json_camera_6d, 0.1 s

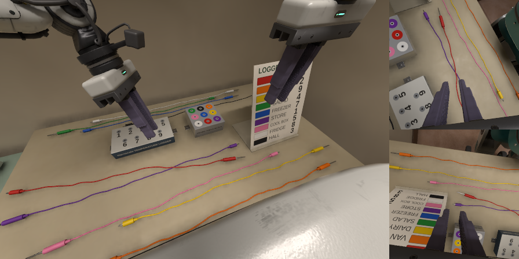R 193 -79 314, 0 65 76, -94 25 -22, 21. L -121 1 367, 30 73 61, 3 63 -77, 21. Base. Camera 1303, 0 -65 -76
{"right": {"position": [0.193, -0.079, 0.314], "rotation": [0.334, 0.718, -0.610, -0.943, 0.254, -0.217], "gripper": 0.021}, "left": {"position": [-0.121, 0.001, 0.367], "rotation": [0.953, -0.249, -0.172, 0.026, 0.633, -0.774], "gripper": 0.021}, "base": [0.000, 0.000, 0.000]}

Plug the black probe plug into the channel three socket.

{"right": {"position": [0.193, -0.079, 0.314], "rotation": [0.334, 0.718, -0.611, -0.942, 0.254, -0.217], "gripper": 0.021}, "left": {"position": [-0.151, -0.009, 0.378], "rotation": [0.987, -0.145, -0.064, 0.050, 0.670, -0.740], "gripper": 0.021}, "base": [0.000, 0.000, 0.000]}
